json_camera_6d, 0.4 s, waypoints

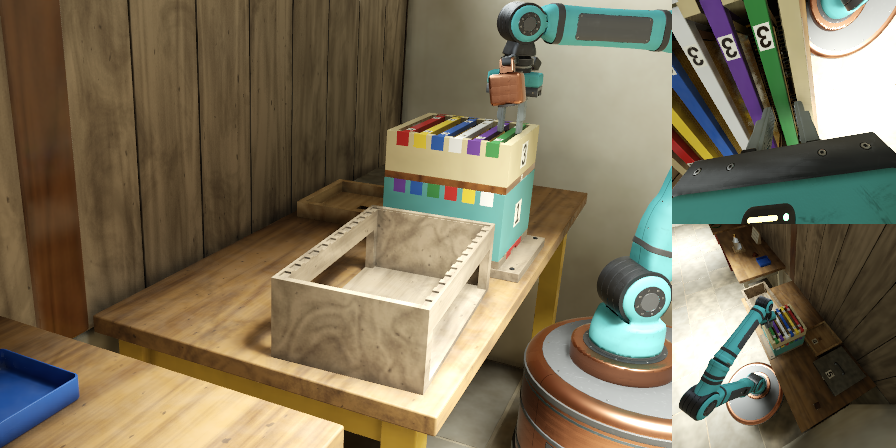R 386 -215 1607, -3 95 32, 89 17 -42, 29. Camera 609, 3 -95 -32
{"arm": {"position": [0.386, -0.215, 1.607], "rotation": [0.453, -0.275, 0.848, 0.891, 0.172, -0.420], "gripper": 0.029}}

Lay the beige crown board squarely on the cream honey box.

{"arm": {"position": [0.386, -0.215, 1.607], "rotation": [0.450, -0.276, 0.849, 0.893, 0.171, -0.417], "gripper": 0.034}}
